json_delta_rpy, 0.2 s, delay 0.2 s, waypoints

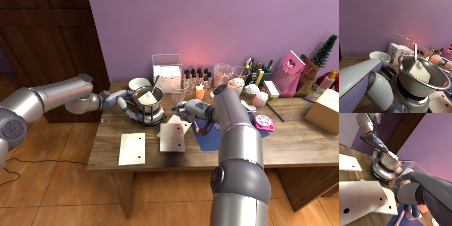R 752 -80 46, 18 24 -95, 58 75 30, 0, tips 36 86 104, 29 124 133, 5 28 84, -11 25 77. L 770 135 47, 10 -77 -64, -99 -14 0, 93, tips 17 3 137, 28 -107 138, 6 -106 138, -16 -102 134. Camera 215 -134 634, 68 16 -71, 25 -97 2

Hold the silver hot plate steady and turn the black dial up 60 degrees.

{"right": {"position": {"x": -6.6, "y": -12.3, "z": 18.8}, "rotation": {"roll": 0.1, "pitch": 0.2, "yaw": 0.0}, "thumb": {"thumb_x": -0.6, "thumb_y": 0.9, "thumb_z": 0.7}, "index": {"index_x": 0.2, "index_y": -1.0, "index_z": -0.1}, "middle": {"middle_x": 0.0, "middle_y": 0.3, "middle_z": -0.7}, "ring": {"ring_x": 0.1, "ring_y": 0.0, "ring_z": -0.2}}, "left": {"position": {"x": -3.0, "y": 14.4, "z": 7.8}, "rotation": {"roll": 0.6, "pitch": 0.5, "yaw": 0.4}, "grip": 1.00, "thumb": {"thumb_x": -1.0, "thumb_y": 9.5, "thumb_z": -0.8}, "index": {"index_x": 1.2, "index_y": -8.9, "index_z": -1.3}, "middle": {"middle_x": 0.0, "middle_y": -10.6, "middle_z": 0.2}, "ring": {"ring_x": -1.0, "ring_y": -14.4, "ring_z": -0.4}}}
